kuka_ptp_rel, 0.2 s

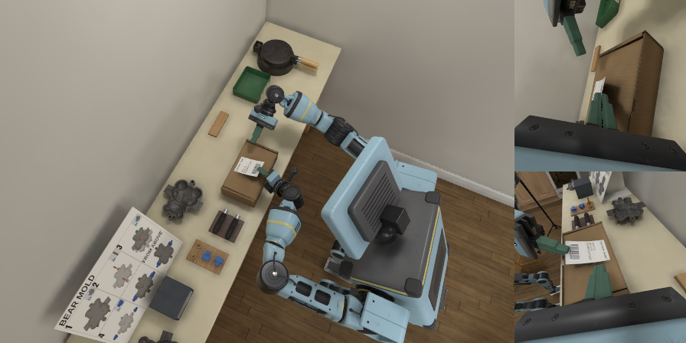R joints 113 29 -44 44 -76 94 -68, 692 -232 149, 9 79 -61, 99 -10 1, 0. L joints 126 7 -96 97 -154 61 5, 614 -129 117, 81 -43 -40, -44 1 -90, 0. Torso joints 324. Base. Camera 441 441 1399, 13 -40 -91, -92 -40 4

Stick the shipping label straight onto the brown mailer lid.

R: PTP_REL {A1 0.01, A2 0.05, A3 0.02, A4 0.14, A5 0.01, A6 0.00, A7 0.10}
L: PTP_REL {A1 -0.63, A2 0.02, A3 -1.56, A4 1.16, A5 -1.91, A6 0.45, A7 2.19}
L: GRIP(0.3)
